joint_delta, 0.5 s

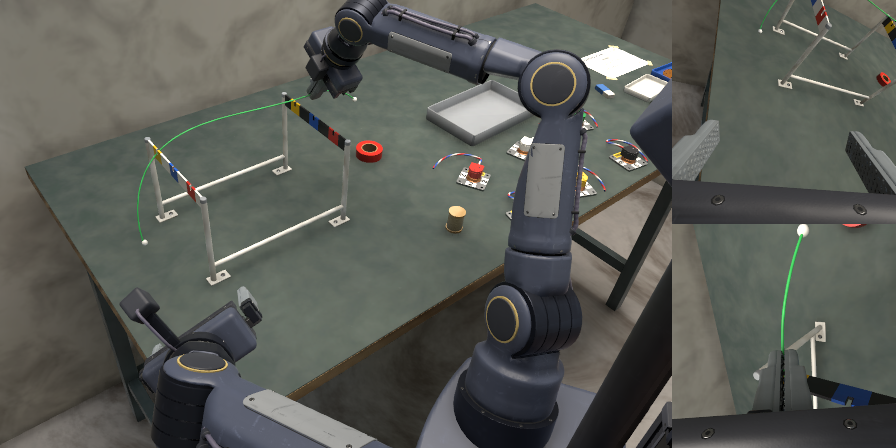R joints 49 14 43 71 -44 65 116, 520 -496 199, 45 -31 -84, -70 47 -55, 1. L joints -15 1 -5 107 37 45 133, 451 75 192, 42 -73 -54, -63 -66 41, 110. Torso joints 379. Camera 167 482 778, 22 -72 -66, -95 -32 4

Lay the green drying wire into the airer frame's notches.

R506514495503505478500501
